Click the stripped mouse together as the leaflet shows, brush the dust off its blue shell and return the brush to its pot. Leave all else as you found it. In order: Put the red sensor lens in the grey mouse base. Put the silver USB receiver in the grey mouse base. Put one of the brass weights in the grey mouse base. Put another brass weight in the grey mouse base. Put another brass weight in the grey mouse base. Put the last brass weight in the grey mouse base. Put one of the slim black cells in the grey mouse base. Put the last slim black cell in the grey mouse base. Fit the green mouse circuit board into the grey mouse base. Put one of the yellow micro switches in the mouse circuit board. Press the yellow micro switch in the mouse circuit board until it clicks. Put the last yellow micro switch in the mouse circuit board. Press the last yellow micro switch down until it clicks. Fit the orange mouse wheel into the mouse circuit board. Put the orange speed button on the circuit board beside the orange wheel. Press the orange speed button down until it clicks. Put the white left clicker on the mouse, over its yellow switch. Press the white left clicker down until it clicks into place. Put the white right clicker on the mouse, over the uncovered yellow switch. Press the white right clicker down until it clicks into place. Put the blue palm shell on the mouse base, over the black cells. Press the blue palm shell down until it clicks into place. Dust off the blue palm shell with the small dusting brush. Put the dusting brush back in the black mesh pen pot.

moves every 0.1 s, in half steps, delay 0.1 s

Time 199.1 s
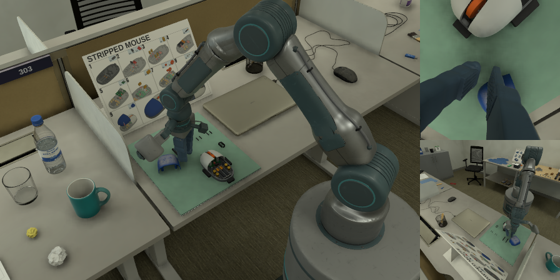C543 R471738484500600499459499409016e526605447

R502464495500494500540
R500460474496480500540
R500462452491464499540
R498478436489450500540
R500494429489444500531
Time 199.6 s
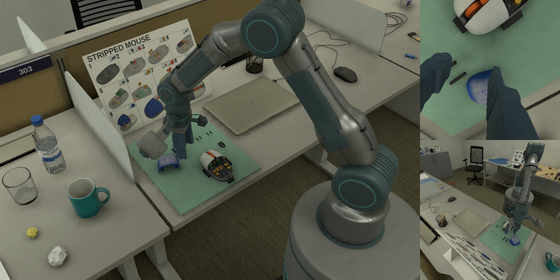C543 R470730477500600496477496403056e529601444

R499506432489446500500
R498508441489454500500
R499508455489466500500
R501506470492476501500
R502502484
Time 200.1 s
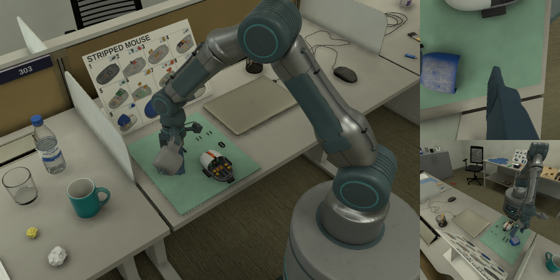C543 R469732462503599488518488403085e527600439

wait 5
R503498501
hold
hold
hold
R502494506501488502500
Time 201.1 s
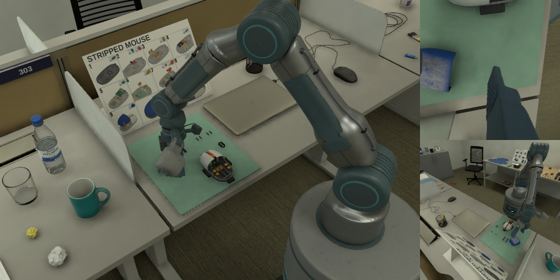C543 R469733461503599487521486403085e527600439

R502492510501474502500
R500488517501460502500
R500488522503450503500
R501488525503440503500
R500488528503434501500
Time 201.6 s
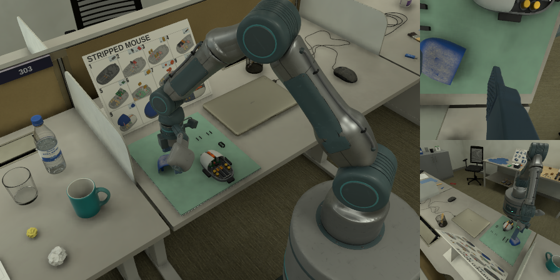C543 R469731464504599489546488412085e527600439

R500490528503432501500
R500494528503432501500
R500498528502432499500
R499500530503432497500
R501504530503432497500
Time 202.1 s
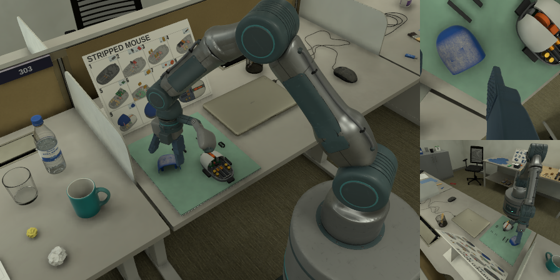C543 R468730472508600495589490456086e526602441

R500506528501434497500
R501506525501440497500
R501506523501446497500
R500506517501460497500
R500504511501474497500
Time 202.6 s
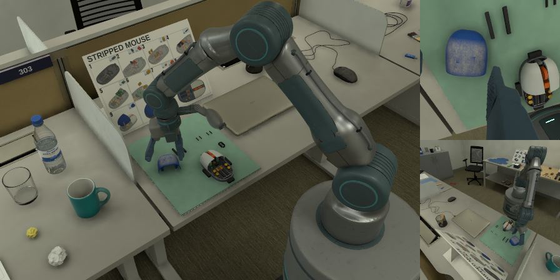C543 R468732479512599501599488512086e524605443

R502500506502486499500
hold
hold
hold
R502512499
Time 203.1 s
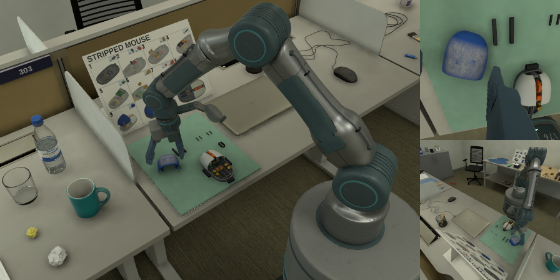C543 R468733480513599503596487524085e523605443

R502526499
R502534499
R502530499500502500500
R504522499
R504514499
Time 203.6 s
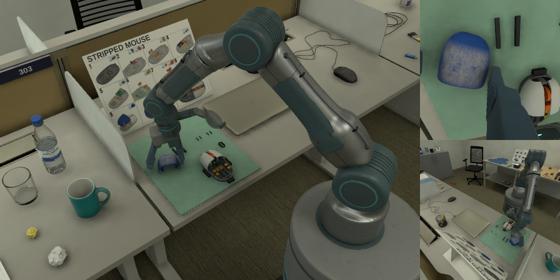C543 R468739480513599503596487523085e520609445

R500504500
R497500499
hold
hold
R502496499500500500481
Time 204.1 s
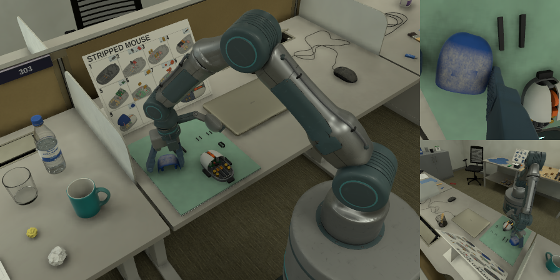C543 R467741480513599503596487523085e519610445

hold
hold
R503498501
hold
hold
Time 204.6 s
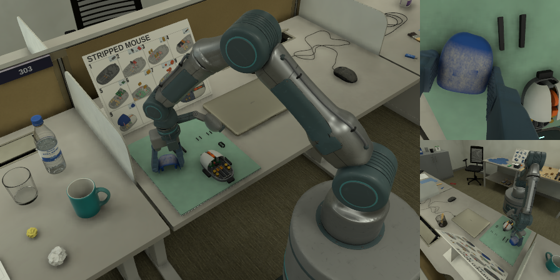C543 R467741480513599503596487523069e519610445

R502498499500500500497
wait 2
R504492499
R504486499
R504470499501504502500
R506458498501512502500
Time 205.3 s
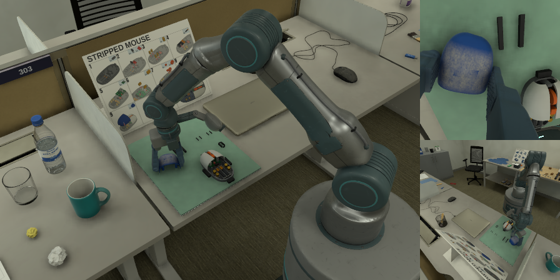C543 R467740480513599503596487523068e519609445

R513458495501530504500
R519468493500550504500
R524472490500562504500
R523474489500568506500
R525476488500570504500
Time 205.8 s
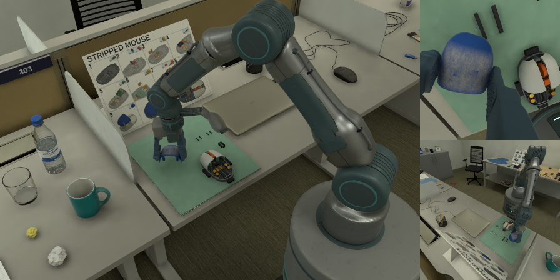C543 R471731478510600499598490484068e527602443

R525474488500570504500
R526474490499570503500
R527476487499572503500
R525480488499572503500
R526482490499572503500
